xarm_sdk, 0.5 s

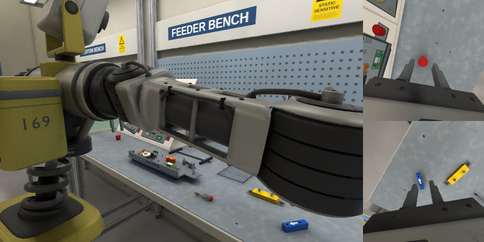R 272 -479 81, 1 1 -100, 72 70 1, 30. L 523 437 63, -3 -17 -98, -99 15 0, 45. Base. Camera -221 -506 343, 82 54 -20, 55 -83 0
right.set_servo_cartesian([271.8, -478.9, 80.8, 179.3, -0.2, 134.2])
right.set_gripper_position(230)
left.set_servo_cartesian([522.8, 436.6, 62.6, 179.8, -10.0, -98.3])
left.set_gripper_position(347)
base.move(0.0, 0.0, 0.0)

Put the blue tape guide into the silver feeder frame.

right.set_servo_cartesian([268.9, -495.3, 48.9, 179.9, 0.2, 135.7])
left.set_servo_cartesian([522.8, 436.7, 62.3, 179.8, -10.0, -98.3])
base.move(0.1, 0.1, 0.0)
